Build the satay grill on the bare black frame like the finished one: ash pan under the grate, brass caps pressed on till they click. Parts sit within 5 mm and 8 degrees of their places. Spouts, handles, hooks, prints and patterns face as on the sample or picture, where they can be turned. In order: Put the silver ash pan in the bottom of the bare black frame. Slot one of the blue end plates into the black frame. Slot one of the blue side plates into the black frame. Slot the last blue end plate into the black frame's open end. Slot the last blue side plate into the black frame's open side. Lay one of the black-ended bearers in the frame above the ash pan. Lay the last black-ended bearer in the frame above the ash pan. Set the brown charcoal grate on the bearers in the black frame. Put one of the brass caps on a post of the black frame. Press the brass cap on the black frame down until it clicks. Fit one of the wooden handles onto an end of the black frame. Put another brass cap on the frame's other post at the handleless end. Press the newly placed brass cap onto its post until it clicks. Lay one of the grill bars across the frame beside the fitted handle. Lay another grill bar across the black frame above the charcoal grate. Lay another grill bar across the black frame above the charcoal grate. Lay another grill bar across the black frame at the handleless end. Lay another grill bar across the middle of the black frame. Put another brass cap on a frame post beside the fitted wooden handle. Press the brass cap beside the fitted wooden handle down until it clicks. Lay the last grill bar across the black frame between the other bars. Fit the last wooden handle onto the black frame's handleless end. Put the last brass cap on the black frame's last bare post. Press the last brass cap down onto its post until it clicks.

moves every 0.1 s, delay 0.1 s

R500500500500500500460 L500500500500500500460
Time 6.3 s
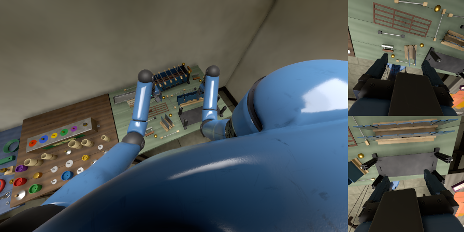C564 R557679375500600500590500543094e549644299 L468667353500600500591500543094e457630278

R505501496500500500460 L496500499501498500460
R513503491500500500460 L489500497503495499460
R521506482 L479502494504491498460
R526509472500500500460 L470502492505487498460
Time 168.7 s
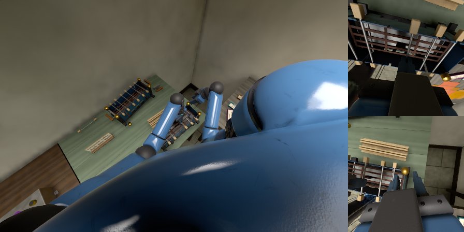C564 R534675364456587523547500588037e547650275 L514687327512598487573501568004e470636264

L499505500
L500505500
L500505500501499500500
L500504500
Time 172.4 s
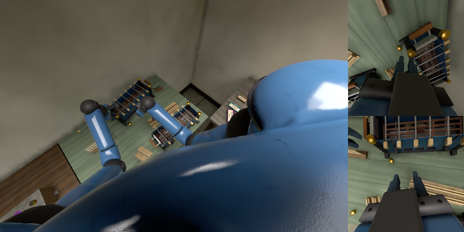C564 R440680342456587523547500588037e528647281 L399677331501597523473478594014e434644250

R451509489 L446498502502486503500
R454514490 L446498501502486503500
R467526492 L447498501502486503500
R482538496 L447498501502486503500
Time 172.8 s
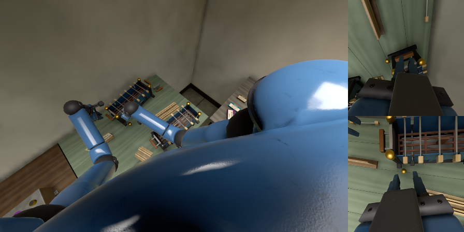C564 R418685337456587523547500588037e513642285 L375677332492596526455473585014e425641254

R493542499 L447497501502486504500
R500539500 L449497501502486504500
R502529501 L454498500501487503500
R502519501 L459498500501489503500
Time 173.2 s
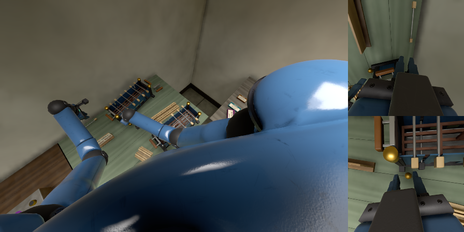C564 R413702335456587523547500589037e509640286 L352676332482595525439469573014e415635259

R501509500 L470498500501492503500
R501503500 L481499500500495502500
L491499500
hold
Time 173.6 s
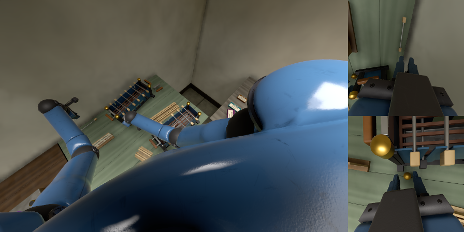C564 R413707336456587523547500589037e509639286 L338676332476594523431466564014e408629262

hold
hold
hold
hold
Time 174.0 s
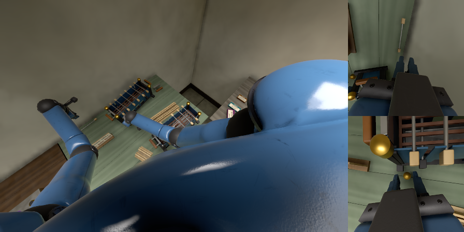C564 R413707336456587523547500588037e508640286 L337676332475594523431466564014e407629263

R500507499
R500515499
R500519500
R500520501
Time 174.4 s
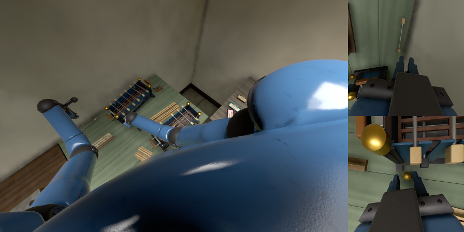C564 R413712336456587523547500589037e508639287 L337676333475594523431466564014e407629263

R500517500
R500511499
hold
R501501500
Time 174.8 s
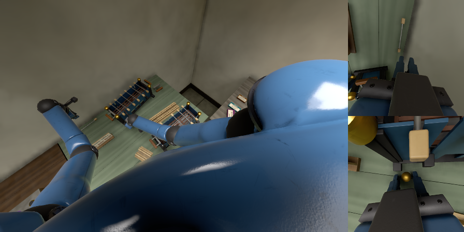C564 R413718336456587523547500589037e505637288 L337676332475594523431466564014e408629262

R501500500500500500463
hold
hold
hold
hold
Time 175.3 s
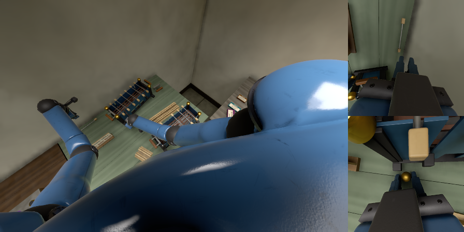C564 R413718336456587523547500589026e505637288 L337676332475594523431466564014e407629263

hold
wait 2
R500489500
R500476500
R500463500
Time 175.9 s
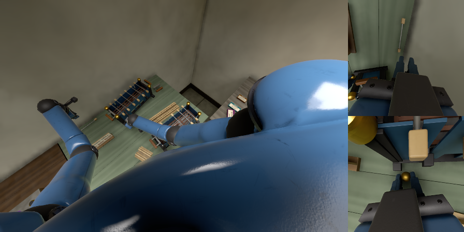C564 R413717336456587523547500589025e506638288 L337676332475594523431466564014e408629262

R500454500
R500449500
R501449499
R506453495500497500500
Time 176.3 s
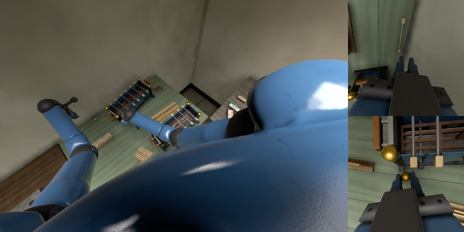C564 R413698336456587523547500588025e510640286 L337676332475594523431466564014e407629263

R514460489500494500500
R527474481500489500500
R538486474500485500500
R543493470500484500500
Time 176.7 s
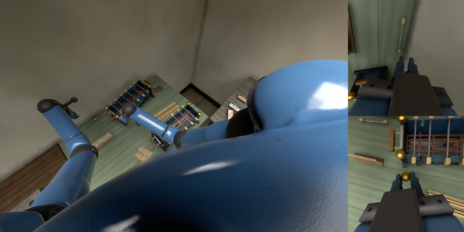C564 R420681331454587519538500592025e517644283 L337676332475594523431466564014e408629262

R544496470500483500500
R544498470500483500500
R544499469500483500500
R543499469500483500500
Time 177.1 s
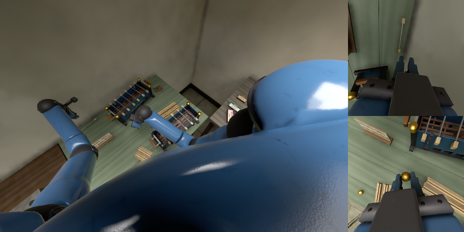C564 R439678318450586507514500599025e534649274 L337676333475594523431466564014e407629263

R543499469499483500500
R544500469499483500500
R545501469500483500500
R545502469500483500500
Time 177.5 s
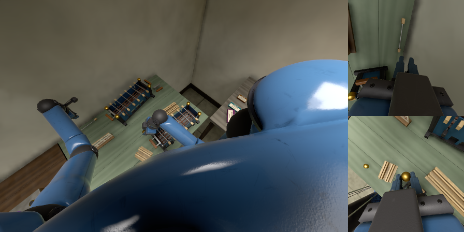C564 R458677304450586494488500599025e551650264 L337676332475594523431466564014e408629263

R543502470500483500500
R539503473500484499500
R534504477500487499500
R524506484500491500500
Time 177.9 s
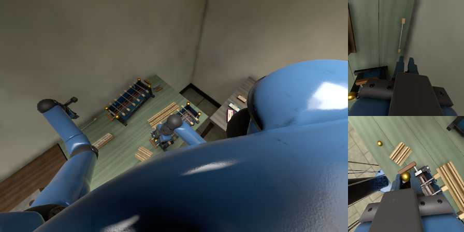C564 R477678291453586482464500593025e564647252 L337676333475594523431466564014e407629263

R514507490500494500500
R506504496
hold
hold
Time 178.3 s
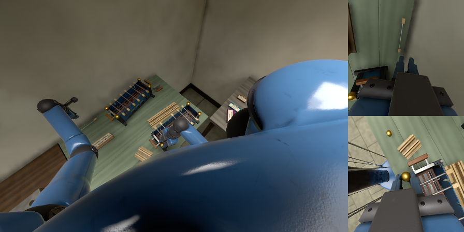C564 R484680286455586478455500589025e569645247 L337676333475594523431466564014e407629263

R500500500
hold
hold
R501504500
R501507500
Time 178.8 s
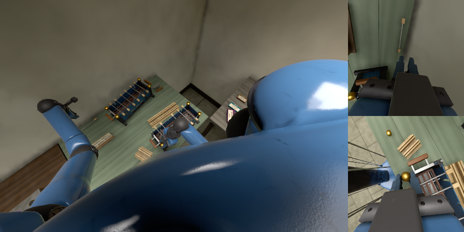C564 R484681286455587478455500589025e569645247 L337676332475594523431466564014e407629263

R500507500
R500505501
R500505500
R500505500
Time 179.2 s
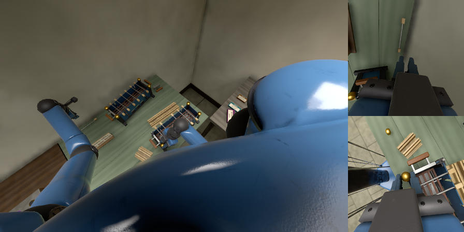C564 R485684286455587478455500589025e569645246 L337676332475594523431466564014e407629263

R500505500
R500505500500500500510
R500503500
hold
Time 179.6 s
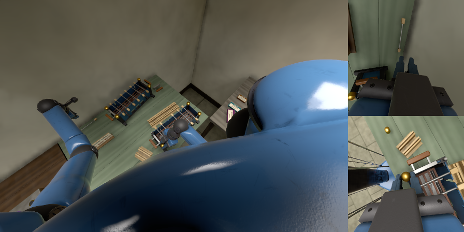C564 R484686286455587478455500589025e569644246 L337676332475594523431466564014e407629263

hold
hold
hold
hold
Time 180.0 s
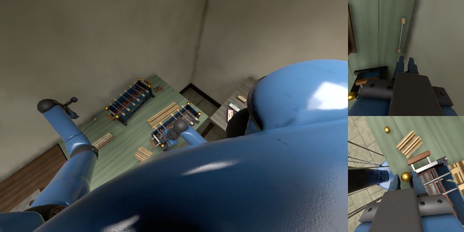C564 R485686286455587478455500589035e569644246 L337676332475594523431466564014e408629263

hold
R500496499503500494500
R500492499506500487500
R500490499507500485500
R501491497507500486500
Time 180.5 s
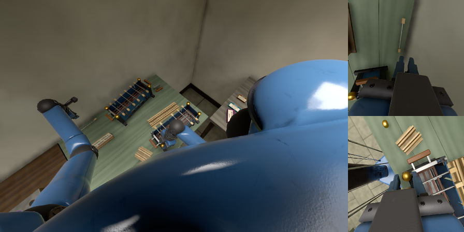C564 R484684286466593483455500589035e569645250 L337676333475594523431466564014e407629263

R505494490505500491500
R508499484
R507504488
R503506495
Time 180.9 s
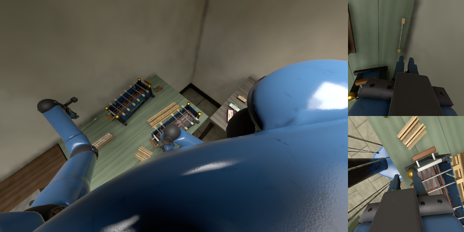C564 R487682282477597489455500589035e570646256 L337676332475594523431466564014e408629262

R500508500
R500510500
R500513500
R500515500
